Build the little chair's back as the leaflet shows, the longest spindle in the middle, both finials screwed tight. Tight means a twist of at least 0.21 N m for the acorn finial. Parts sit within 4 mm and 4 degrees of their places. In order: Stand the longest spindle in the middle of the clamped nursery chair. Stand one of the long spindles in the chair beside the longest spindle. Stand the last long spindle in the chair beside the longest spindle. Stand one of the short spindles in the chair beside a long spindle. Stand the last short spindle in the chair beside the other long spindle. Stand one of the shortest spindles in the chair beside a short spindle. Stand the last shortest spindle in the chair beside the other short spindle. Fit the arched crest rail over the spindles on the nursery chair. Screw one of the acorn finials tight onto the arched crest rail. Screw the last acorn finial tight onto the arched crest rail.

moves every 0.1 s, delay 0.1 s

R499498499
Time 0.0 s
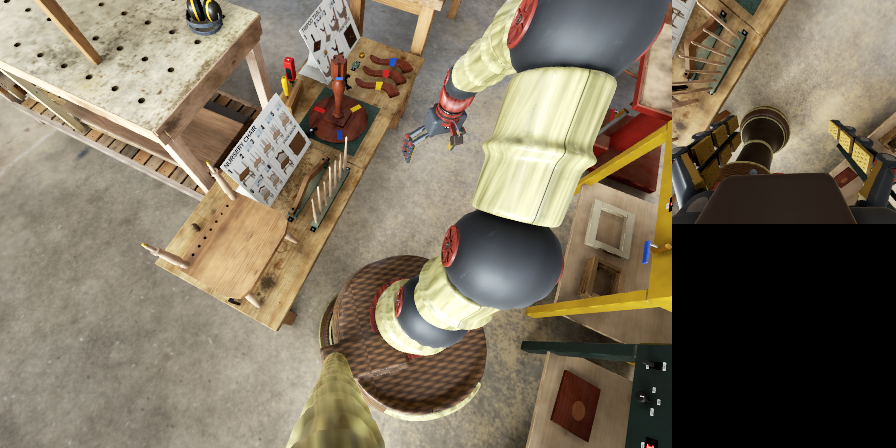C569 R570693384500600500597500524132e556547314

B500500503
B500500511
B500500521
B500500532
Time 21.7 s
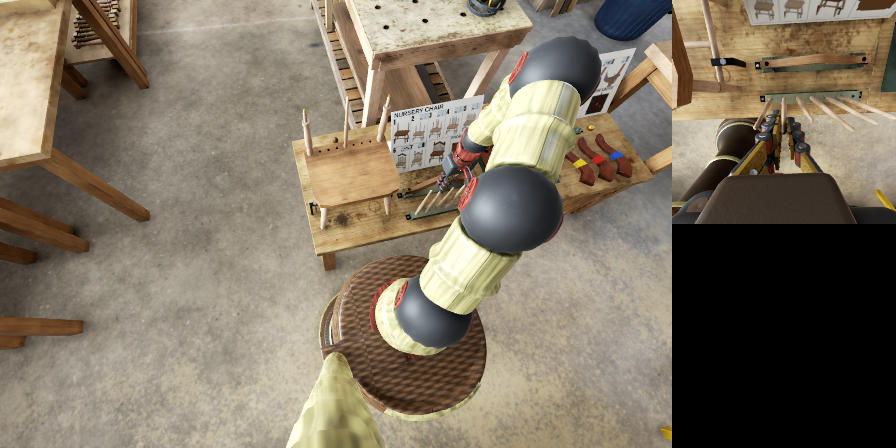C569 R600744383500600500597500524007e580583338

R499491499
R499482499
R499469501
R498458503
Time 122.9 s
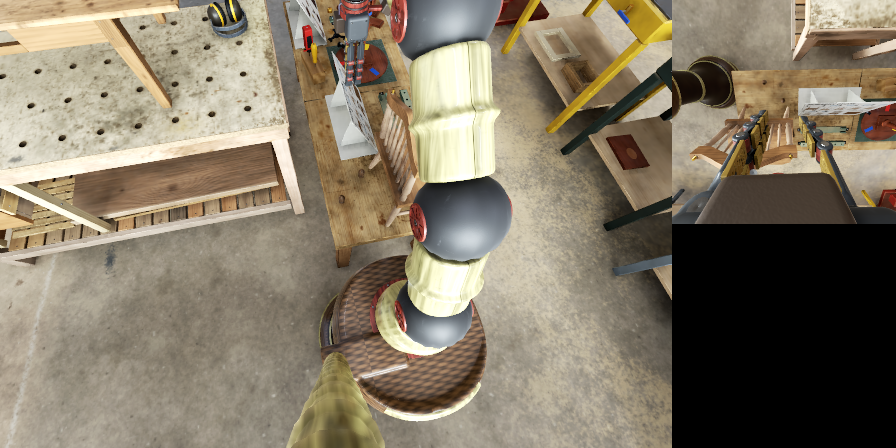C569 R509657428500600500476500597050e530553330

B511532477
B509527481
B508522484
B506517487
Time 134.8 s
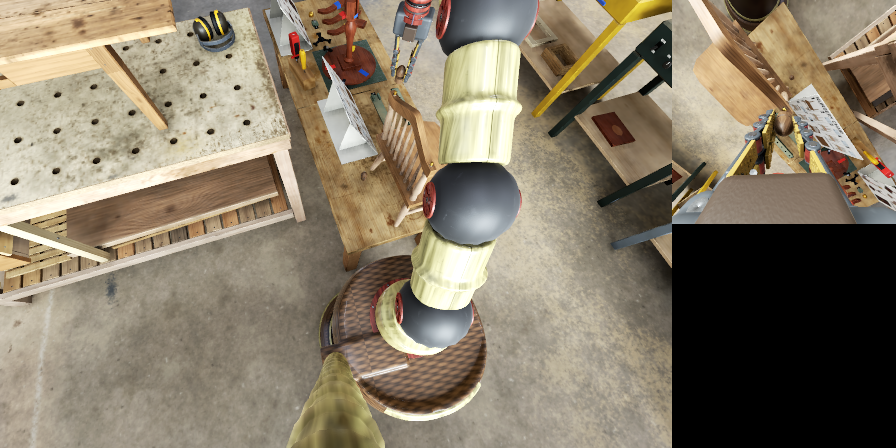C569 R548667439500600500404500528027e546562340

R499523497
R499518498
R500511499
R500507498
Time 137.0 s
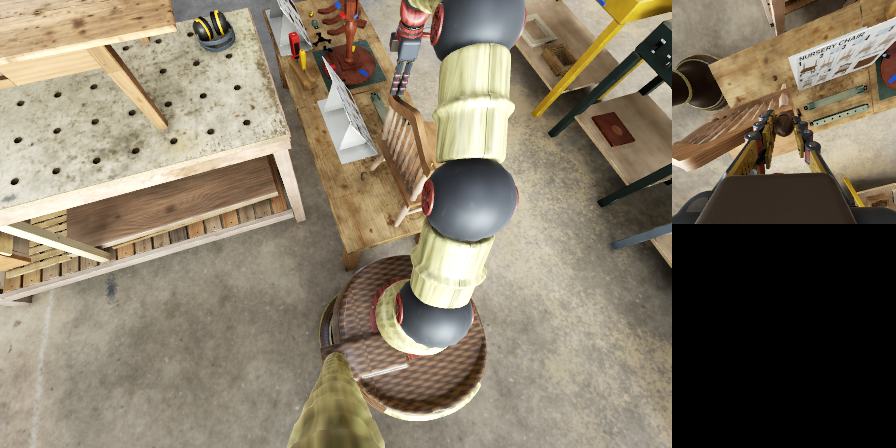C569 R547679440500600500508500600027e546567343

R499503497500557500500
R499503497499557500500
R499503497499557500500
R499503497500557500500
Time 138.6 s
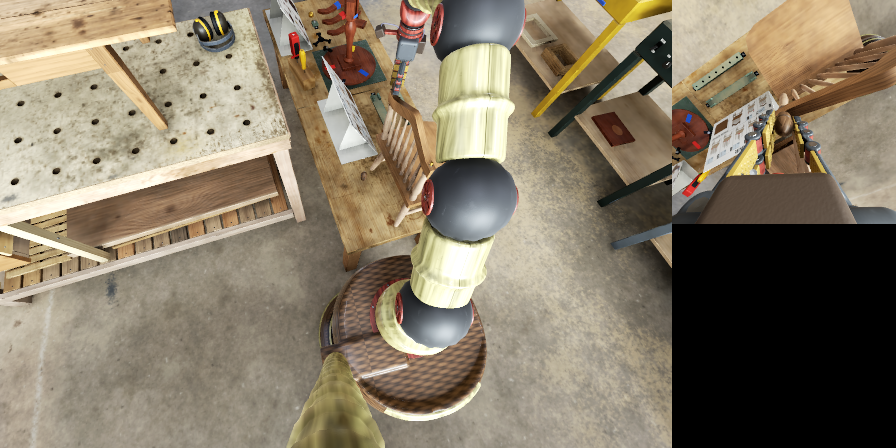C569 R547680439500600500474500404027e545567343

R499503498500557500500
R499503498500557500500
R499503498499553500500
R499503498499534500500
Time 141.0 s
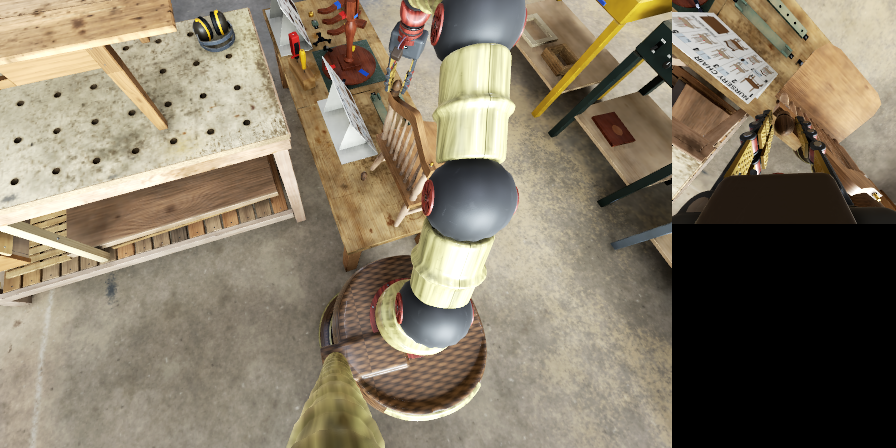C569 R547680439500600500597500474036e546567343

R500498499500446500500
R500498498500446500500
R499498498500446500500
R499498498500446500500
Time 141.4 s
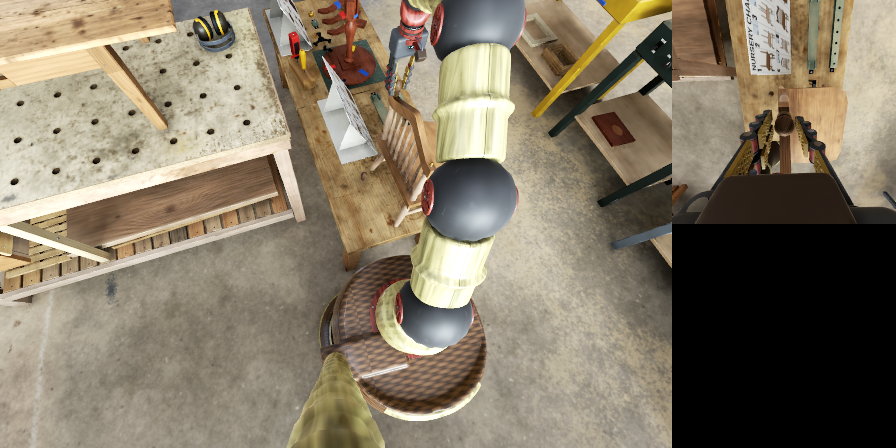C569 R547679439500600500590500543036e546567343

R500498499500446500500
R500499499500446501500
R500499499500446501500
R500498498501446500500
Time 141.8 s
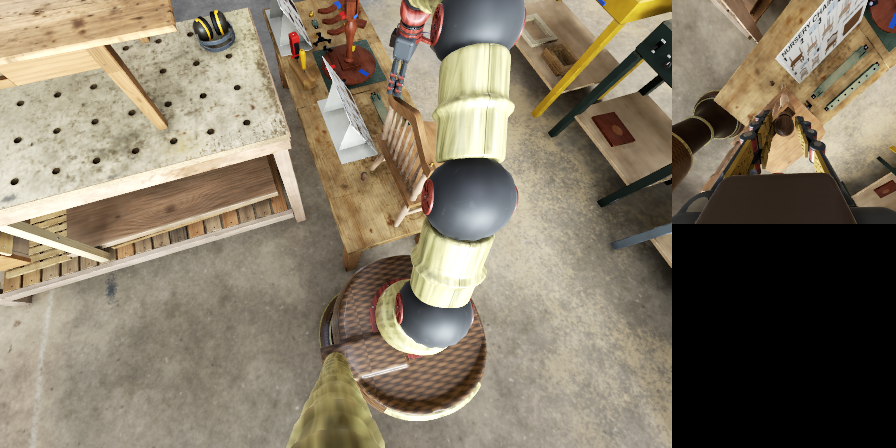C569 R547680439500600499532501595036e546567343

R500498498501446500500
R499498498500446500500
R499498499500450500500
R499498499500468500500
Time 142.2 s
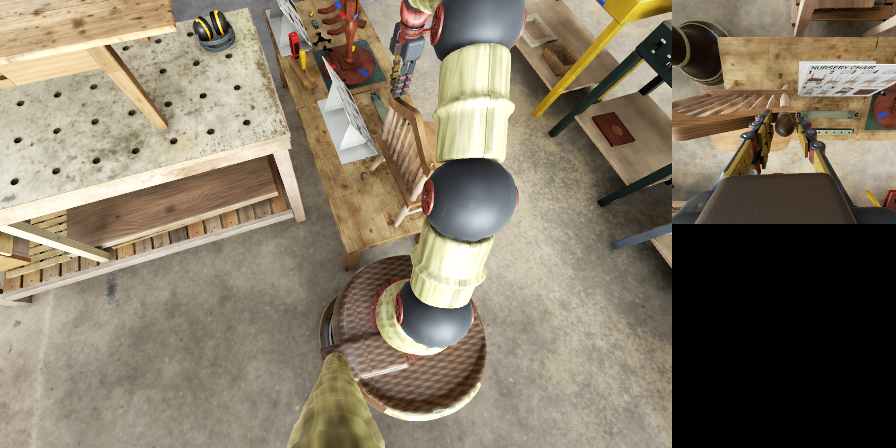C569 R547679439500600500455500589036e546567343

hold
hold
R500498499500500500463
hold
hold
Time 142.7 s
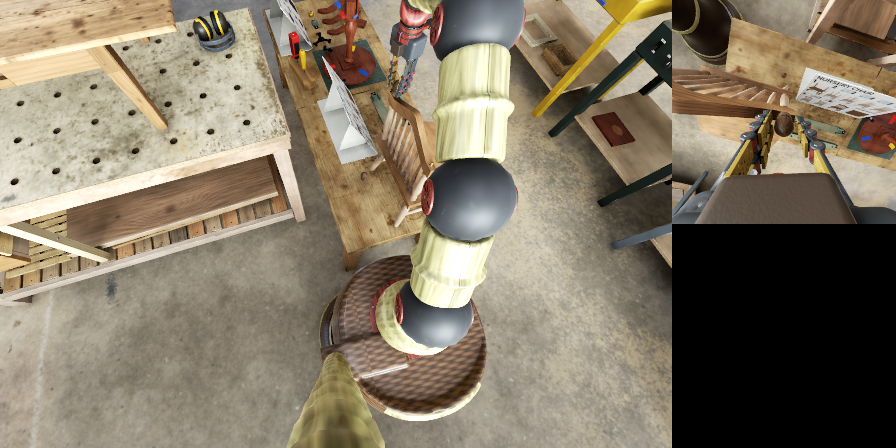C569 R547679439500600499439501579036e546567343

hold
hold
hold
hold
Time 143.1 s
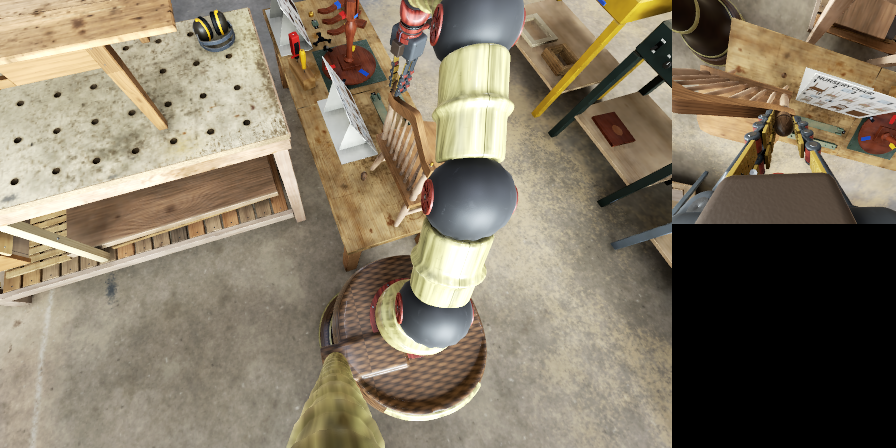C569 R547680439500600499439501579028e546567343

hold
R500498498501504500500
R500498498501522500500
R500498498500542500500
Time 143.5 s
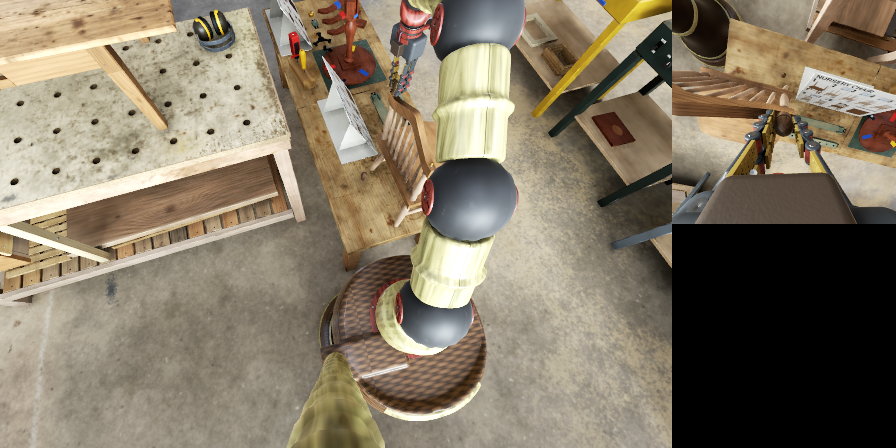C569 R547680439500600500444500583027e546567343

R500498498500552500500
R500498498500554500500
R500498498500554500500
R499498498500554500500
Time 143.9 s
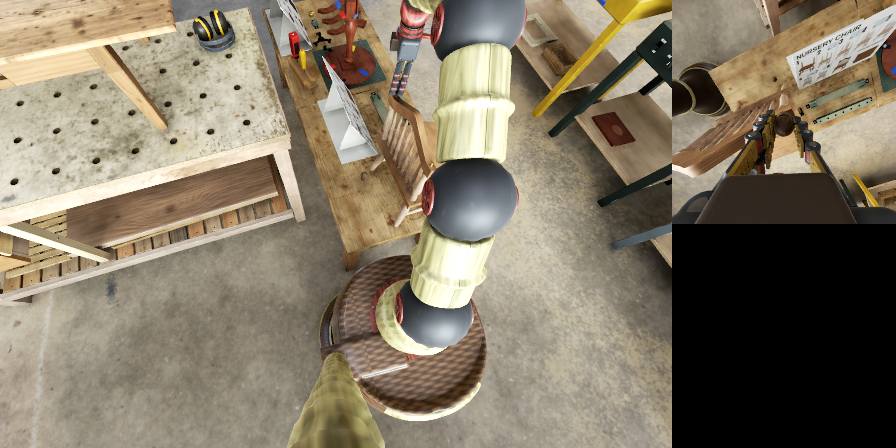C569 R547680439500600500516500599027e546567343

R499498498500554500500
R499498498500554500500
R499498498500554500500
R499498498499554500500
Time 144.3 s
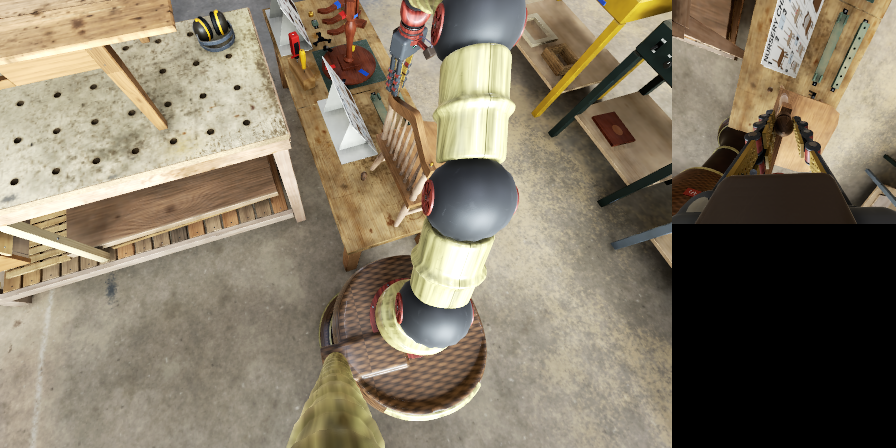C569 R547680439500600500582500558027e546566342

R499498498499554500500
R499498498500554499500
R499498498500554499500
R499498498500554500500
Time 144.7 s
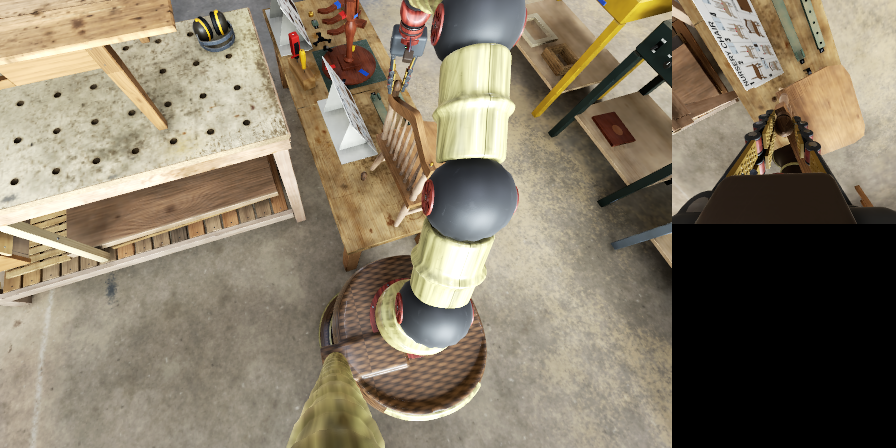C569 R547680439500600500598500482027e546567343

R499498498500554500500
R498498498500554500500
R498498498499554500500
R498498498499554500500
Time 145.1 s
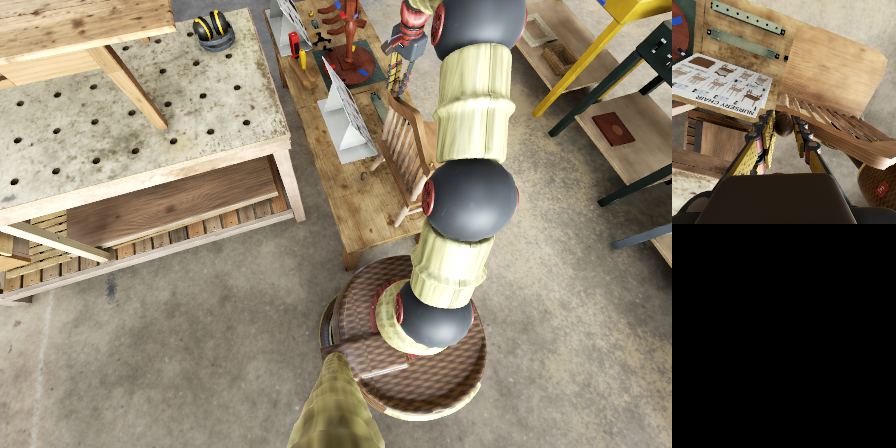C569 R547680439500600500555500417027e546566343

R498498498500555500500
R499498498500555499500
R499498499499554500500
R499498499500554500500
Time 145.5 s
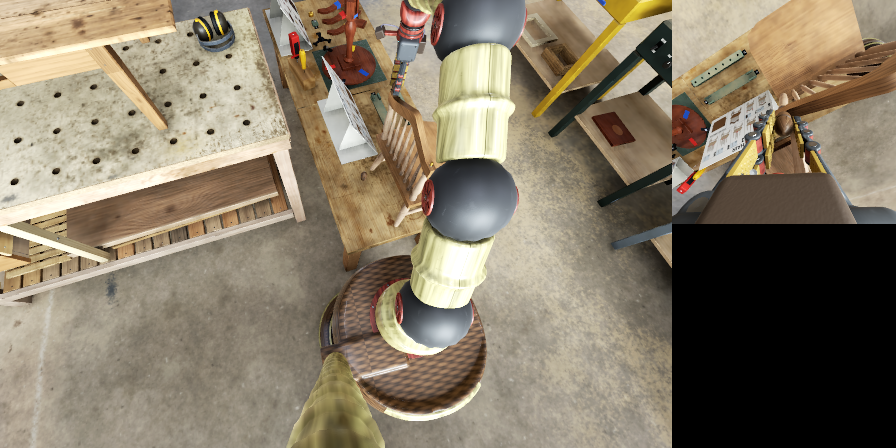C569 R547680439500600500478500402027e546566343

R499498499500554500500
R499498499500554500500
R499498499500554500500
R499498499500550500500
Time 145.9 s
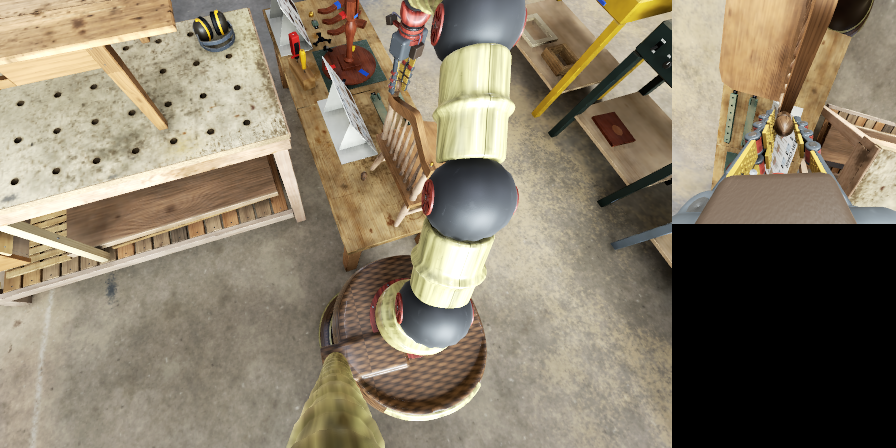C569 R547680439500600500415500448027e546567343

R499498499500532500500
hold
R499498499500502500500
hold
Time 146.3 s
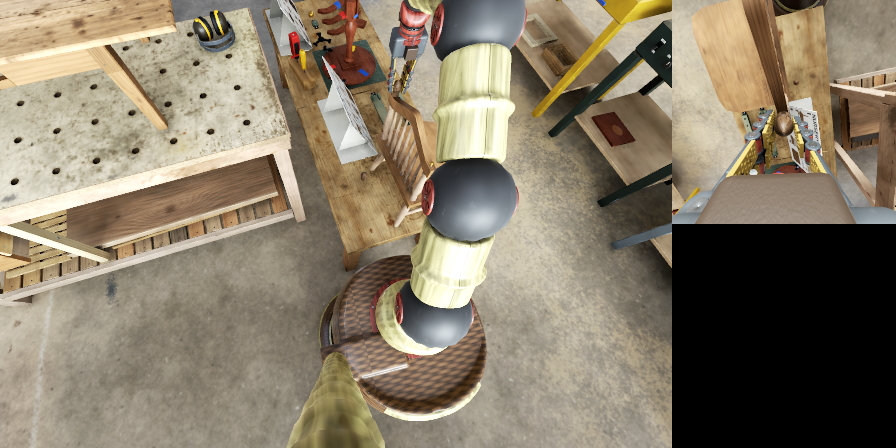C569 R547680439500600500401500483027e546567343

hold
R499498499500500500510
R499498499500500500508
hold
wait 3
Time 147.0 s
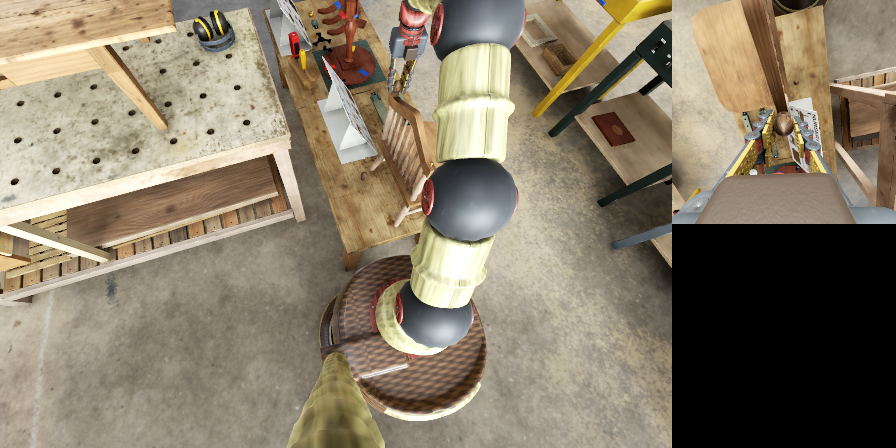C569 R547680439500600500401500484029e546567343

R500498498500496500500
R500498498500477500500
R500498498500458500500
R500498498500448500500
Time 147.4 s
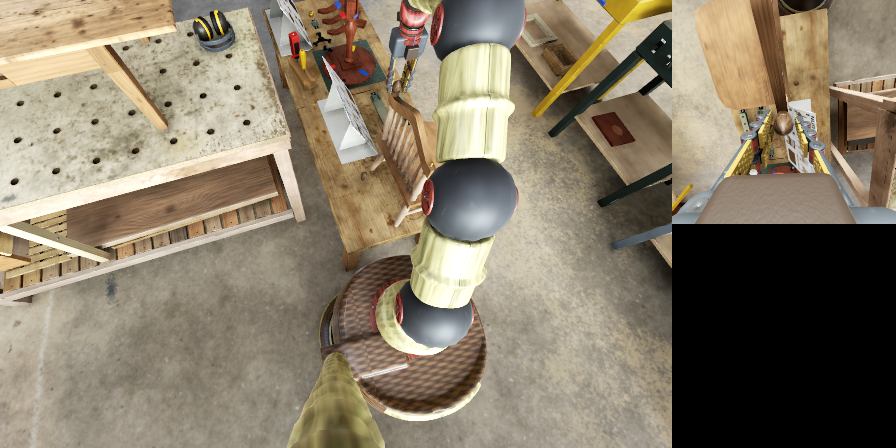C569 R547680439500600500405500470035e546567343

R500498498500446500500
R500499499500446500500
R500499499500446500500
R499498499500446501500
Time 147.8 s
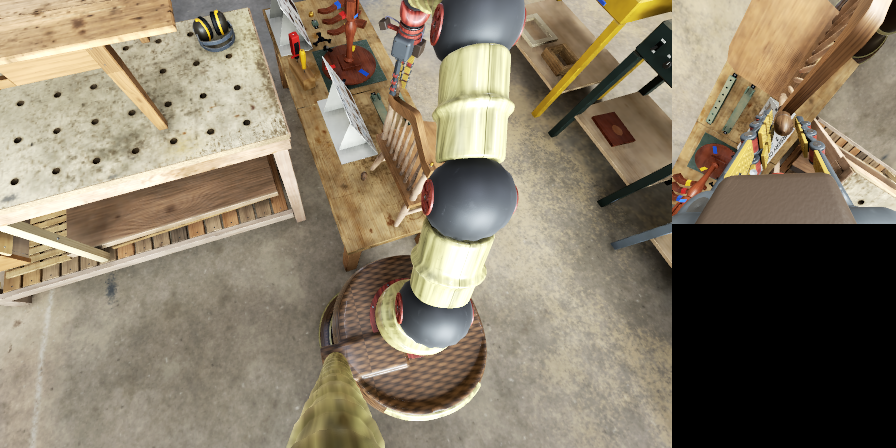C569 R547680439500600500453500412035e546567343

R499498498500446501500
R500498498500446500500
R500498498501446500500
R500498499500446500500
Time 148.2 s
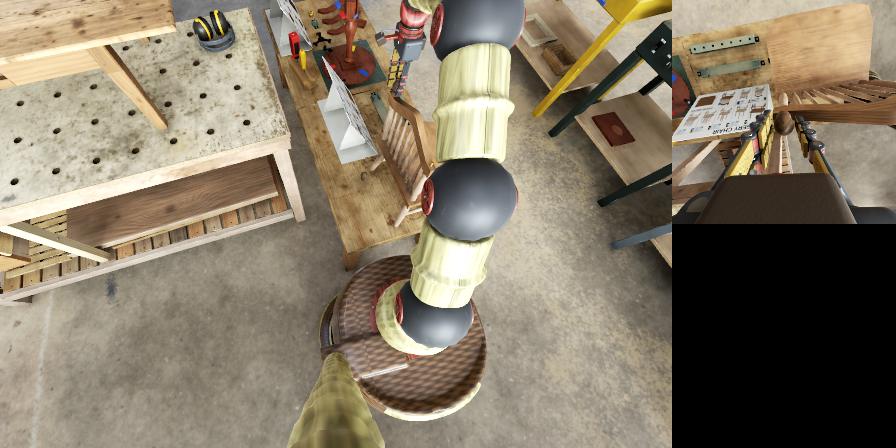C569 R547680439500600499531500405036e546567343

R500498499500446500500
R500498499500446500500
R500498498500446501500
R500498498500446501500
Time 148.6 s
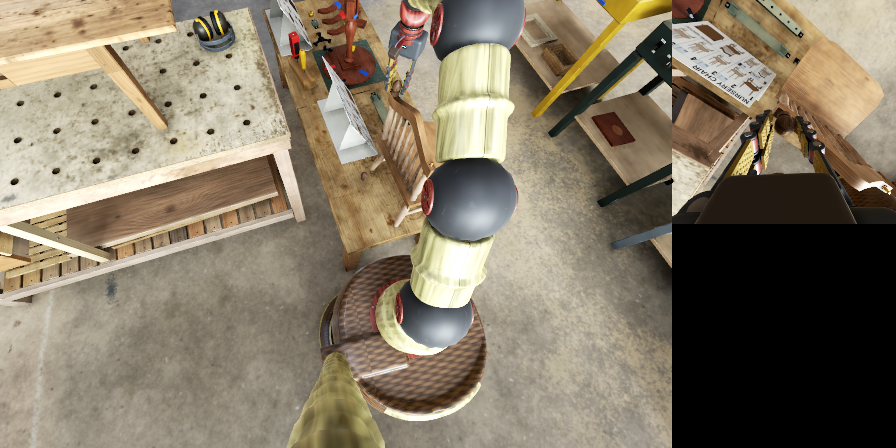C569 R547680439500600500590500456036e546567343

R500498499500446500500
R499498499501446500500
R499499499500446500500
R500499498500446500500
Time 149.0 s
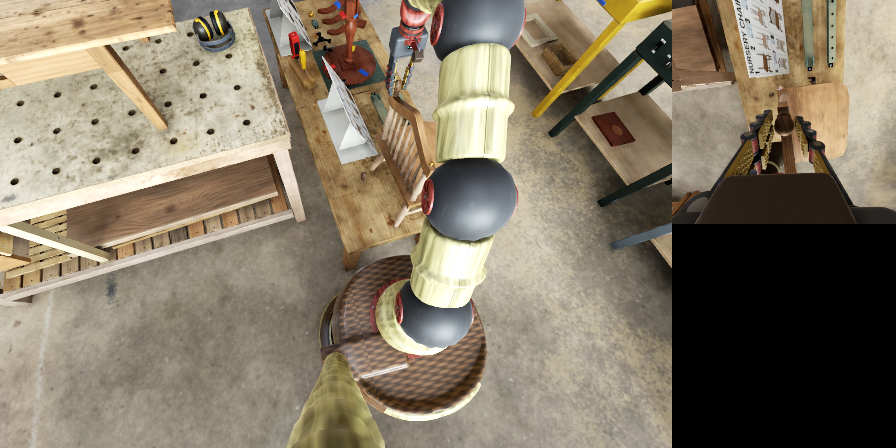C569 R547680439500600500590500543036e546567343

R500498498500446500500
R500498498501447500500
R499498499501446500500
R499498499500446500500
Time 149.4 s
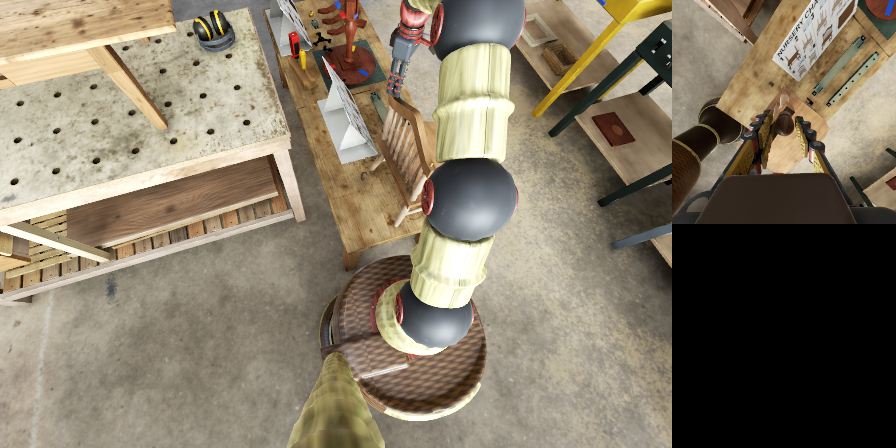C569 R547680439500600500532500595035e546566343

R499498499500446500500
R500498499500446501500
R500498498500450500500
R500498498500468500500
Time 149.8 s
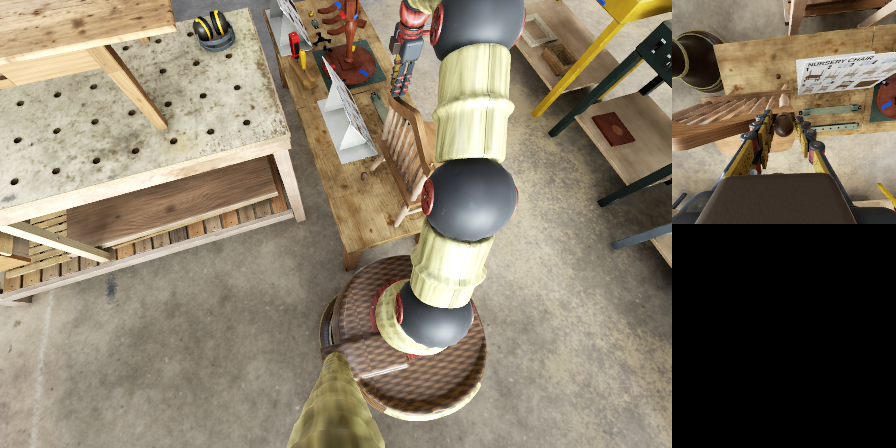C569 R547680439500600500463500593035e546567343

hold
hold
R500498499500500500464
hold
hold
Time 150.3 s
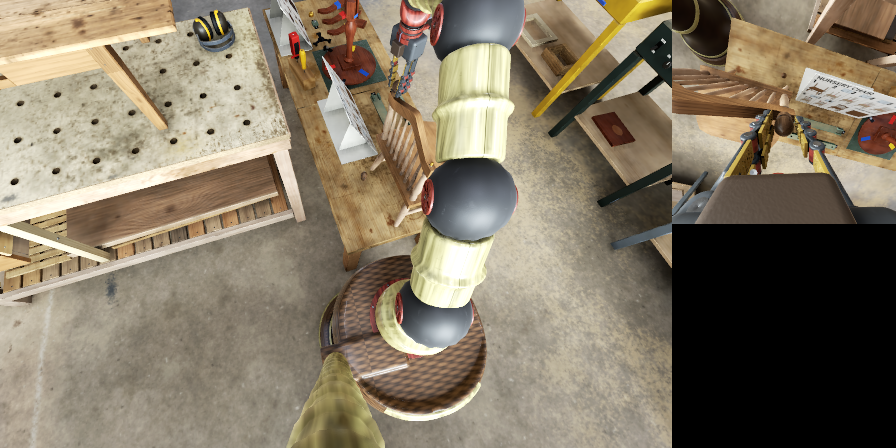C569 R547680439500600499439500579036e546567343

hold
hold
hold
hold
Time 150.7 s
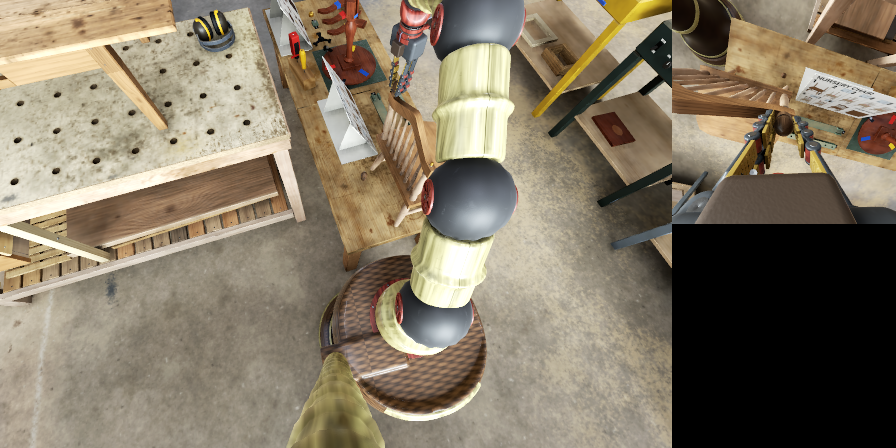C569 R547680439500600499439500579028e546567343

hold
R500498498500504500500
R500499498500522500500
R500499498500542500500
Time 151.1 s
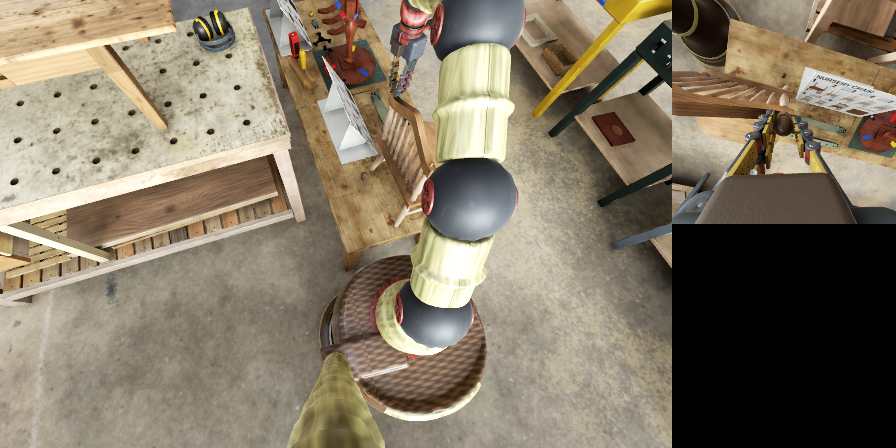C569 R547680439500600500450500587027e546567343

R500499498500552499500
R499499498500554499500
R499499498500554500500
R499499498500554500500
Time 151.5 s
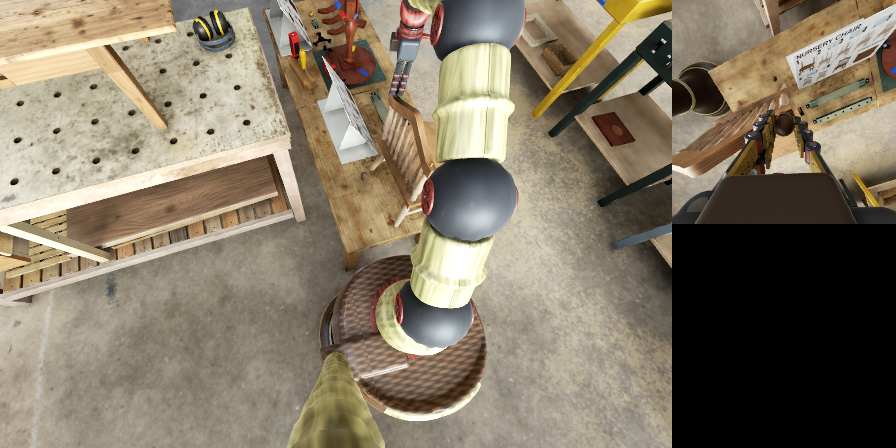C569 R547680439500600500516500599027e546567343

R499499498500554500500
R499499498500554500500
R499499498500554500500
R499499498500554500500
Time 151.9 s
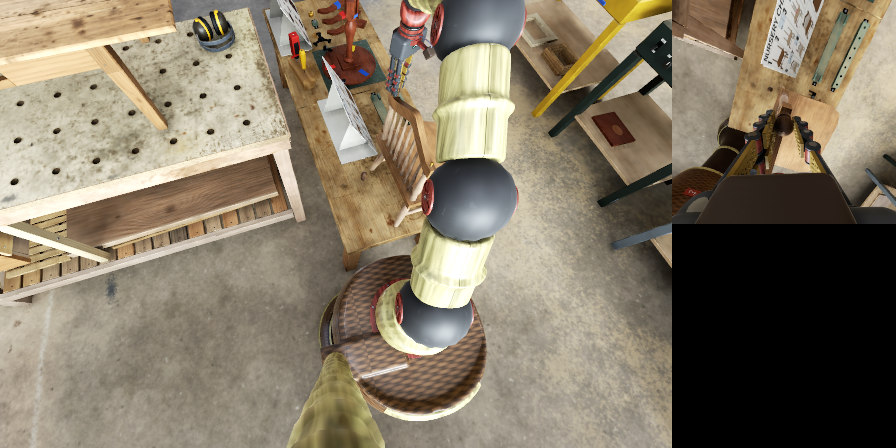C569 R547680439500600500582500558027e546567343

R499499498500554500500
R499499498499554500500
R499499498499554500500
R499499498500555500500
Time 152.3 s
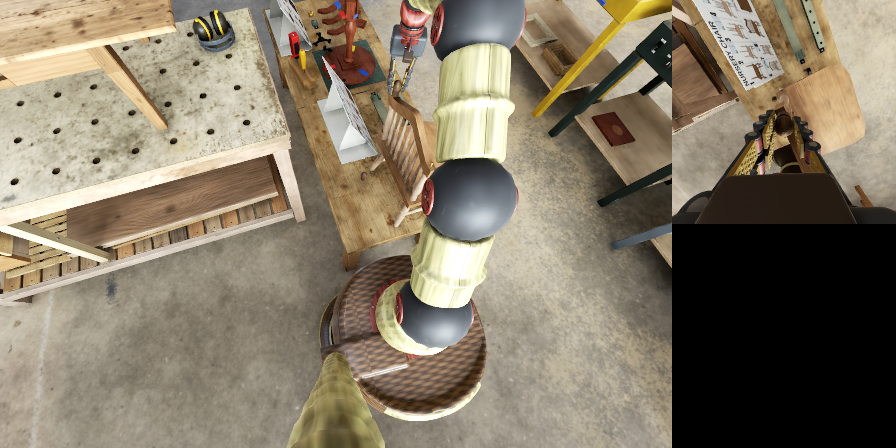C569 R547680439500600500598500482027e546567343

R499499498500555499500
R498498498500554499500
R498498498500554500500
R498498498500554500500
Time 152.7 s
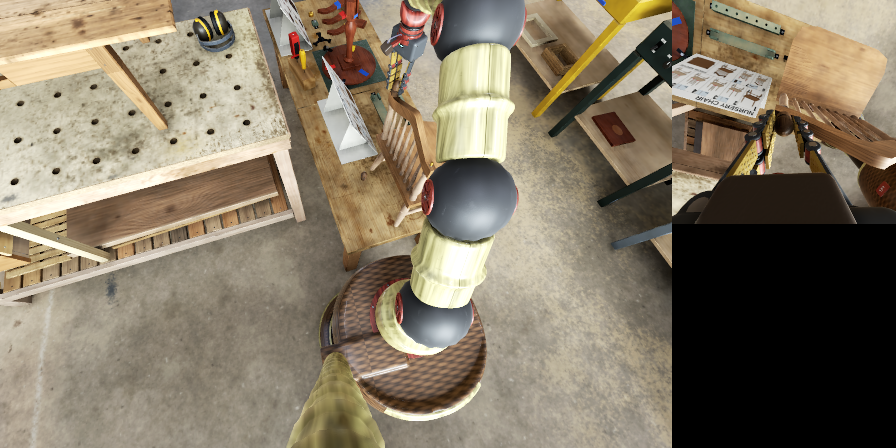C569 R547680439500600500555500416027e546567343

R499498498500554500500
R499498498500554500500
R499498499499554500500
R499499499499554500500
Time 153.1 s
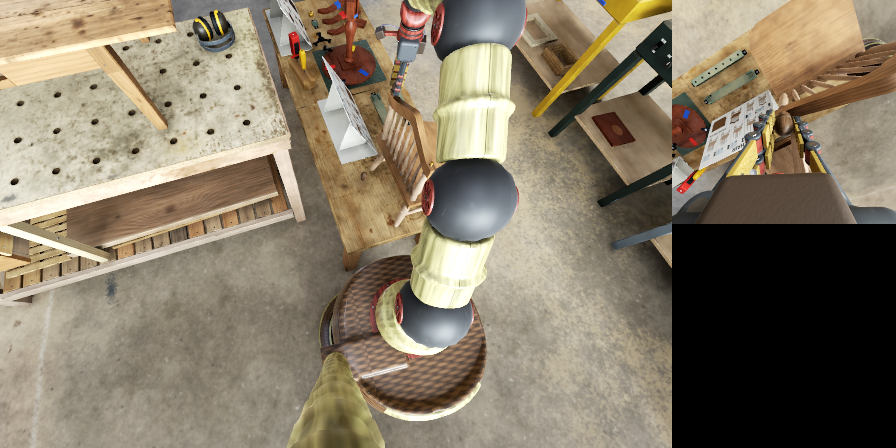C569 R547680439500600500478500402027e546566343

R499499499500554500500
R499499499500554500500
R499498499500554500500
R499498499500550500500
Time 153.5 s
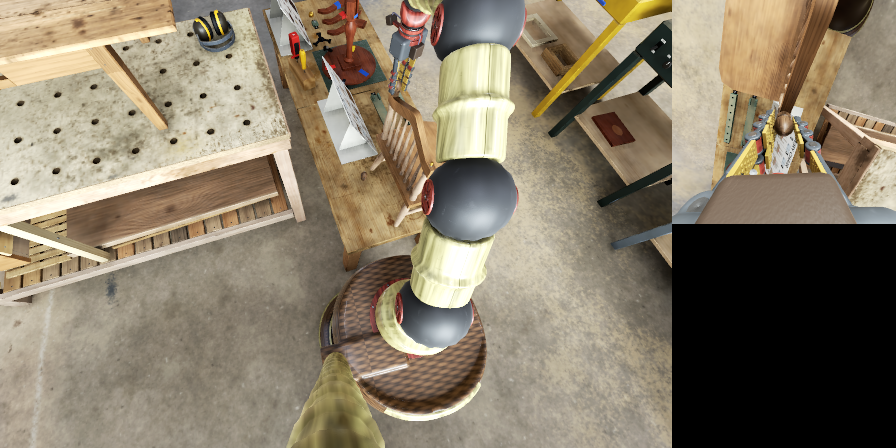C569 R547680439500600500415500448027e546567343

R499498499500532500500
hold
R499498499500502500500
hold
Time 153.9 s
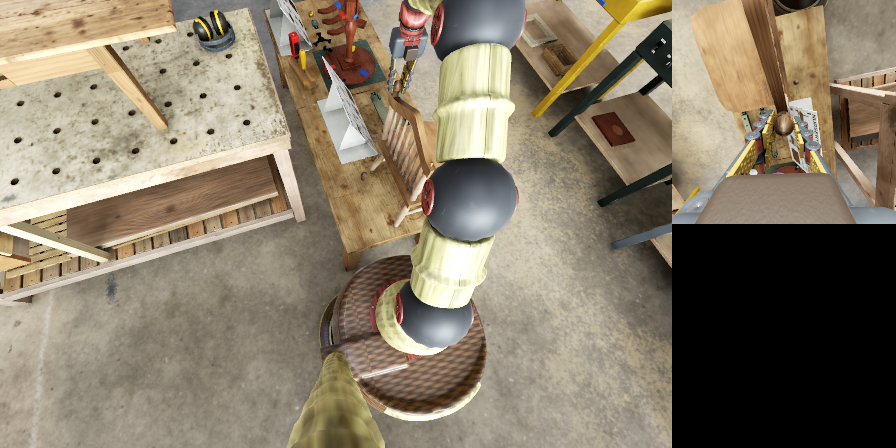C569 R547680439500600500401500483027e546567343

hold
R499498499500500500510
R499498499500500500508
hold
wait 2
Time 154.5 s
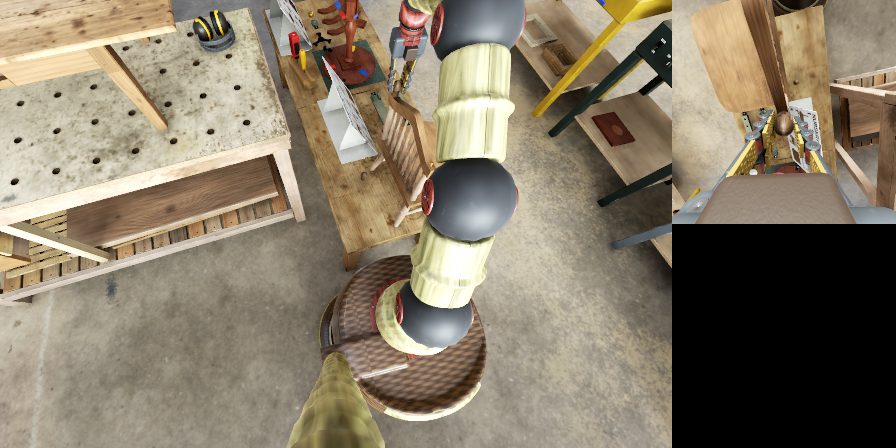C569 R547680439500600500401500484029e546567343

hold
R500498498500496500500
R500498498500478500500
R500498498500458500500
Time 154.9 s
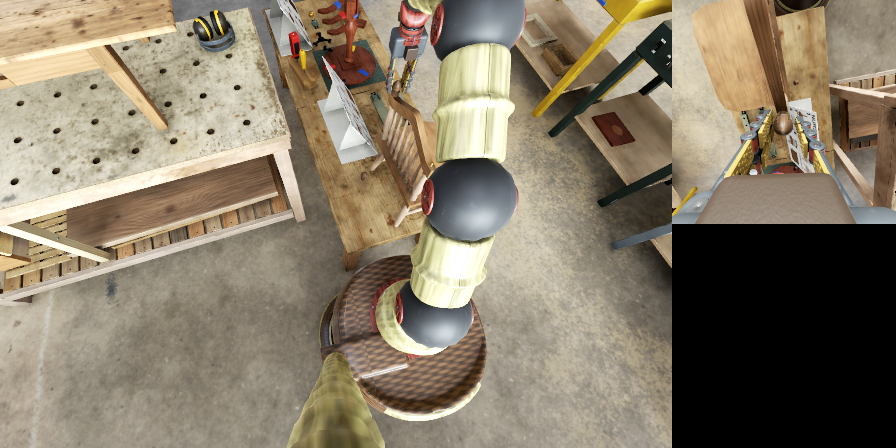C569 R547680439500600500403500478036e546567343

R500498498500448500500
R500499499500446500500
R500499499500446500500
R500498498500446500500
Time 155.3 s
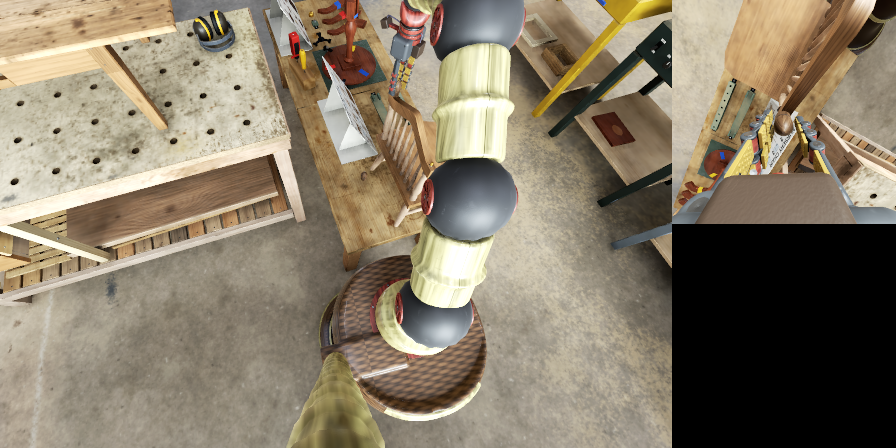C569 R547680439500600500444500417036e546567343

R499498498500446500500
R499498498500446501500
R500498499500446501500
R500498499501446500500
